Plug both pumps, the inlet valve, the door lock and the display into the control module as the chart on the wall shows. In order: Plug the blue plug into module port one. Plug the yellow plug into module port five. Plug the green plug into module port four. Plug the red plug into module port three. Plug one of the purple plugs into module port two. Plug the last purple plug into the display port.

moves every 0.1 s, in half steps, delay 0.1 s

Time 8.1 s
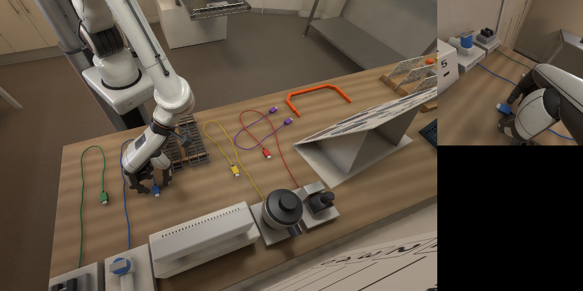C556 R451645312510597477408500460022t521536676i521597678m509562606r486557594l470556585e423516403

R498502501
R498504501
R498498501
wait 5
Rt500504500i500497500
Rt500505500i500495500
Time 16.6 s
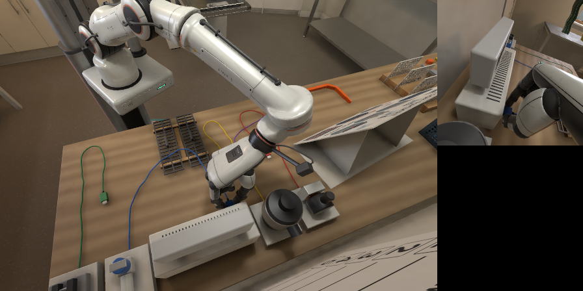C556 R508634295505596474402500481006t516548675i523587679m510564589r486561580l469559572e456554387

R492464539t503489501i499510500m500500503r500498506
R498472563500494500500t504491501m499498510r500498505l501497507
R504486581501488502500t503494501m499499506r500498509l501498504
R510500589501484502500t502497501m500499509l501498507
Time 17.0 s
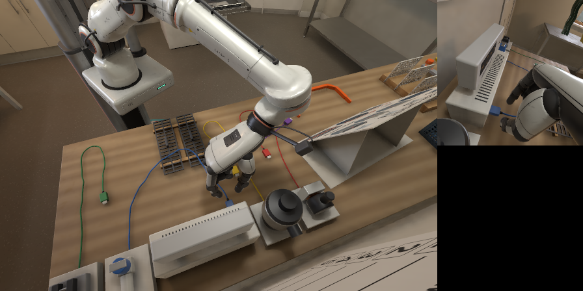C556 R507627303507596474402501478019t519539676i522596679m509563593r486559585l469557575e453544392

R510514584501484502500m500500508r500499506l501499506
R508532572503484501500m500500507
R506544557503486501500r500500502
R503544538503490501500l500500501
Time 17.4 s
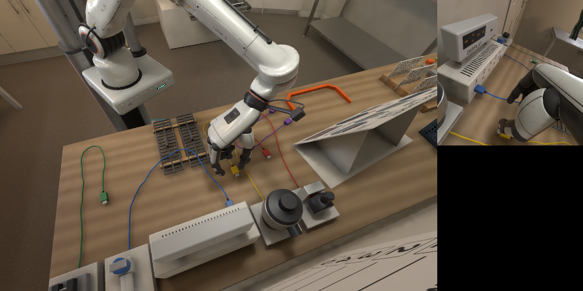C556 R510631321509596475406500466022t521536677i522598679m509562604r486557593l470555583e451534403

R502536526503492501500
R498526514502494499500
R497516508502496499500
hold
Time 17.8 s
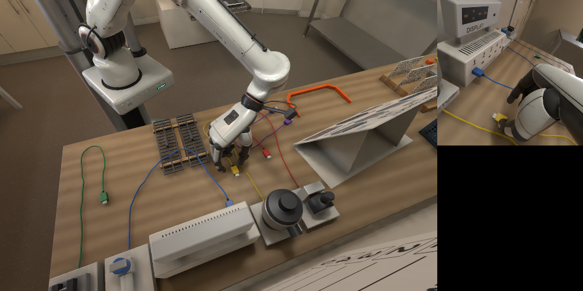C556 R511639328510597476408500460022t521536677i522598679m509562605r486557594l470555584e451533405

R498500501
R498498501500500500500
hold
R498500501
R500506500
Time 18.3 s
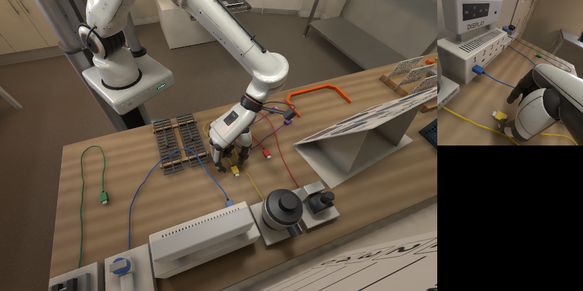C556 R511640328510597476409500459022t521536677i522598679m509562605r486557594l470555584e452533405

R500512500
R500516500
R498516501499500498500
R498512501
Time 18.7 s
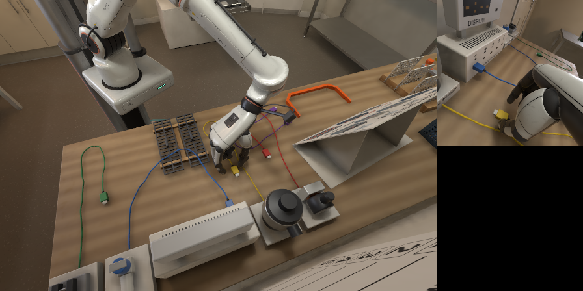C556 R512643328510597476409500459022t521536677i522598679m509562605r486557594l470555584e453535405

R496506502
hold
hold
hold
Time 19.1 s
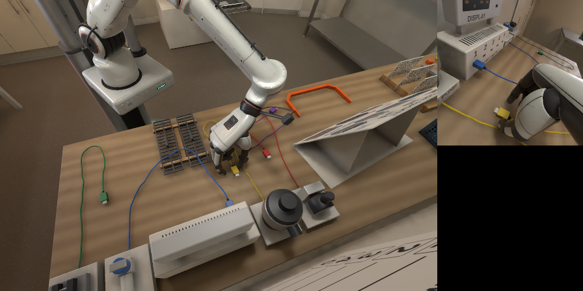C556 R512645328511597476409500459022t521536677i522598679m509562605r486557594l470555584e453535405

Rt501506500i500493500
hold
Rt501506500i500493500
Rt500505500i500492500
Rt500504500i500493500
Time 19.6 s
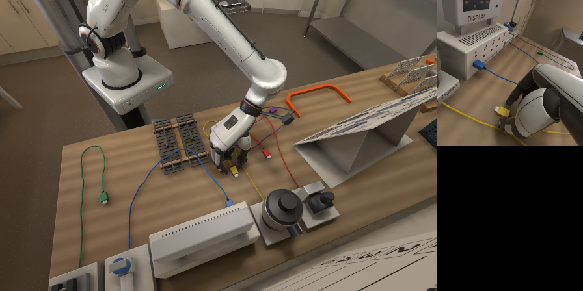C556 R512645328511597476409500459013t522541677i522591679m509562605r486557594l470555584e453535405

Rt500505500i501492500
Rt500505500i501492500
Rt500501500i501496499
Rt500505498i501493497m500500499r500500499l501500499
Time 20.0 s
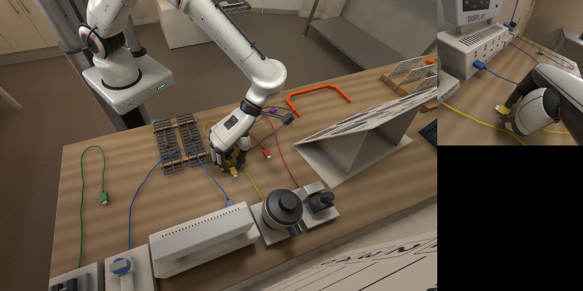C556 R512645328511597476409500459005t522546677i523584680m509562605r486557594l470555584e453535405

Rt500510497i501491496m500500495r500500496l501501496
Rt501512496i501490496
Rm500500495r500500496l501501496
R492498497m500500496r500500496l501501497
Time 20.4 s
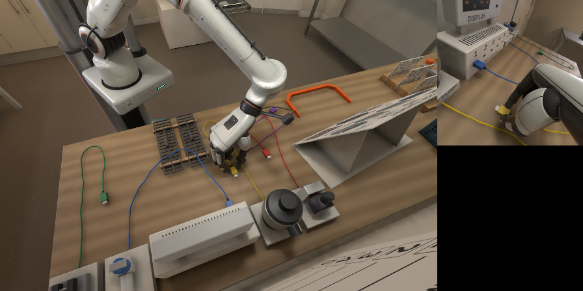C556 R512645328511597476409500459005t521546677i523582678m509562601r486557590l470556581e453535405

R483498493m500500496r500500496l501501497
R478498491m500500496r500501496l500501497
R479498493m500500496r500501496l500501497
R485496496m500500496r499501496l500501497
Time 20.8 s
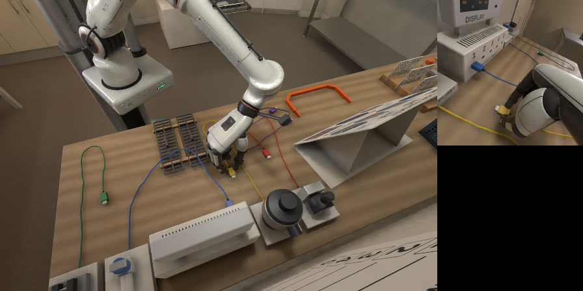C556 R509645327511597476409500459005t521546676i523582678m509562596r486557585l470557577e452534404

R492498497m500500496r499501496l500501497
Rm500501496
Ri501491498r500502498l500501498
hold
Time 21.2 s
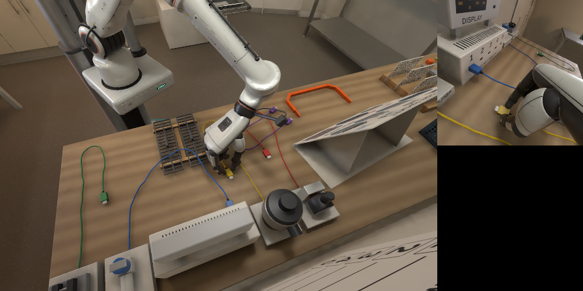C556 R508644326511596476409500459004t521546676i523581678m509563591r486558581l469559573e451533404

Rt501505499i501495499r500501500l501500500
Rt500499500i500499499m500500501r500499501l500499501
Ri500500499
Rt500498500i500501499
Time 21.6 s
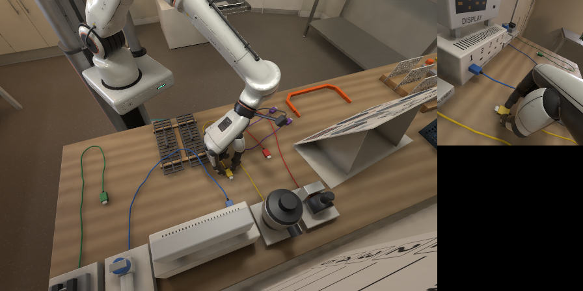C556 R507644326511596476409500459005t521546676i523582678m509564590r486559580l469559573e451533404

R498500501t500498500i500502500
Rt500497500i500503500
Rt500492500i499512500m500498505r500499503l501499502
Rt500491500i499513500m500500506r499501506l502496504
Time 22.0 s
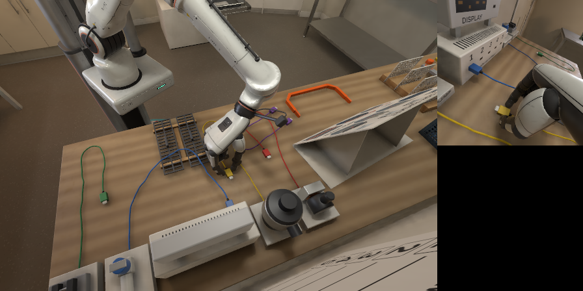C556 R507645326511597476409500459009t521543676i523584678m509564591r486559581l469559573e451533404

Rt500495500m499501506r500499508l501498507
Rm499501506r500499504
Rm500499504r500500503l501499504
Rm500500503r500500503l500500502
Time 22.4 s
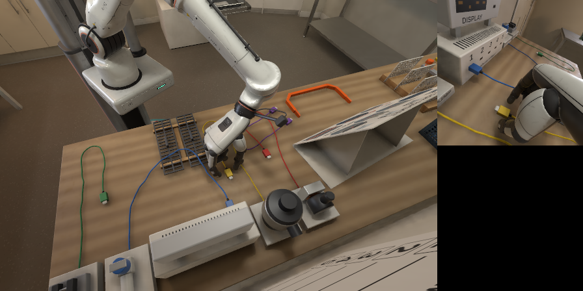C556 R508645326511597476409500459023t521535676i522598678m509563598r486557589l470556580e451533404

Rm500500503l500500503
Rm500500503r500500503
Rm500500503r500500503l501500502
Rm500500502
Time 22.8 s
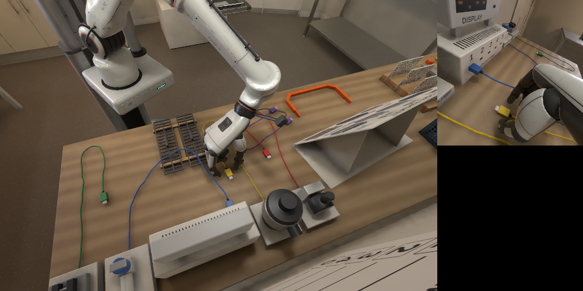C556 R508645326511597476409500459023t521535676i522598678m509563603r486557592l469555583e451533404

R500500500502498499500m500499502
R500502500
R500502500500498500500
hold
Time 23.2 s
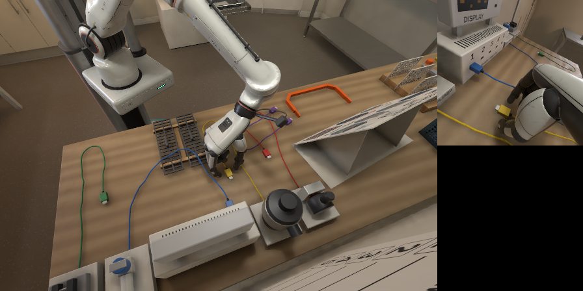C556 R508645326511597477409500459023t521535676i522598678m509562605r486557594l470555584e451533404

hold
hold
Rt500504500i499496500
hold
Rt500504500i500495500
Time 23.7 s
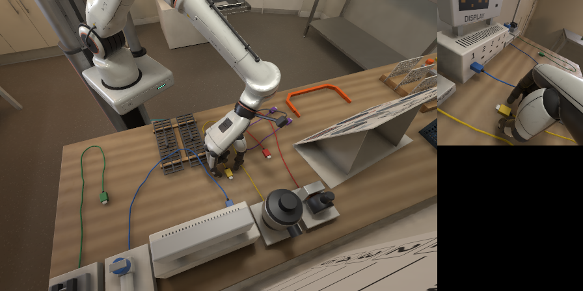C556 R508645326511597477409500458019t521538676i521596678m509561605r486557594l470555584e451533404

Rt500503500i500495500
Rt500503500i500495500
Rt500503500i500495500
Rt500503500i501495500
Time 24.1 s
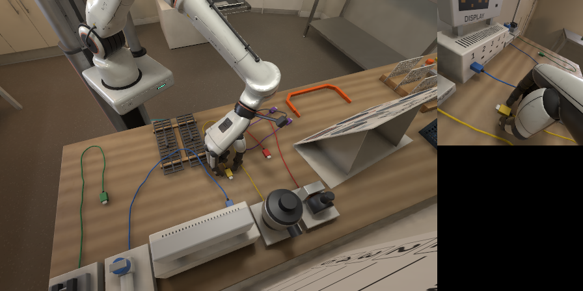C556 R508645326511597477409500458012t521542676i521590678m509561605r486557594l470555584e451533404

Rt500503500i501495500
Rt500503500i501495500
Rt500503500i500495500
Rt499500500i500499500
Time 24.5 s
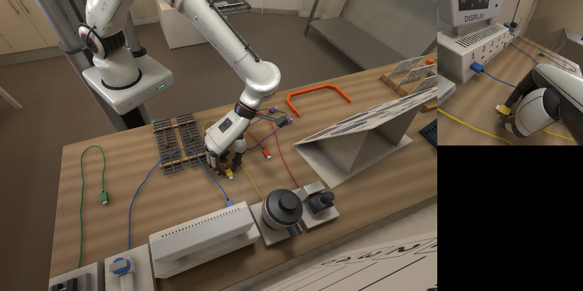C556 R508645326511597477409500458006t522545676i523585679m509561605r486557594l470555584e451533404

Rt500508498i501491497m500500499r500500498l500500499
Rt502517495i503483494m500500496r500500496l500500496
Rt503524492i504477491m500499495r500500496l501501496
R497492499m500500495r500500496l501501496
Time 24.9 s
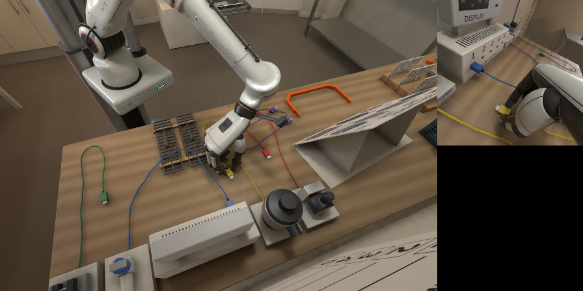C556 R508645326511597477409500458004t521546676i523582678m509562603r486557591l470556582e451533404

R497480499t503524492i504477491m500500495r500500496l501501496
R498458496m500500496r500500496
R499434494m500500496r500501496l500501497
R500416487i502476491m500500496r500501496l500501497
